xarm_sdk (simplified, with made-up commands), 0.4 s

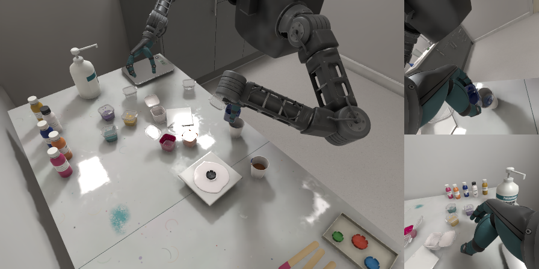R 505 -127 128, 8 65 -75, 99 -12 0, 66, tips 15 6 125, 21 87 126, 4 87 125, -13 87 122. L 290 248 118, 4 -5 -100, 71 71 -1, 44, tips 15 -15 125, 20 -73 126, 4 -74 126, -12 -72 122. Base. Camera 720 836 787, -31 -60 -74, -89 45 0
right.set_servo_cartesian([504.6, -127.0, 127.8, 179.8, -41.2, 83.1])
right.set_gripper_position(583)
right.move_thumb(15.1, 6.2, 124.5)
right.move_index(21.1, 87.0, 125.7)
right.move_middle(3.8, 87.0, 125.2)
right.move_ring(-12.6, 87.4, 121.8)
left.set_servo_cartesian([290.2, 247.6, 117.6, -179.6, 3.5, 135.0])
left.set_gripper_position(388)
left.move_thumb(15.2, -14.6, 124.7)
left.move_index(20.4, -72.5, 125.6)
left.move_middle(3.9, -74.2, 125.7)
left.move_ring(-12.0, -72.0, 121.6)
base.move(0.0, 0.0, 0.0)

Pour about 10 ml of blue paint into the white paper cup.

right.set_servo_cartesian([504.4, -126.6, 127.7, 179.9, -41.2, 83.1])
right.set_gripper_position(587)
right.move_thumb(15.2, 5.8, 124.6)
right.move_middle(3.9, 87.5, 125.2)
right.move_ring(-12.5, 87.6, 121.8)
left.set_servo_cartesian([322.6, 286.0, 130.5, -179.8, -0.3, 150.4])
left.set_gripper_position(259)
left.move_thumb(15.0, -23.5, 123.7)
left.move_index(21.0, -68.4, 124.4)
left.move_middle(4.1, -71.2, 125.1)
left.move_ring(-12.4, -69.8, 120.7)
base.move(0.0, -0.1, 0.0)
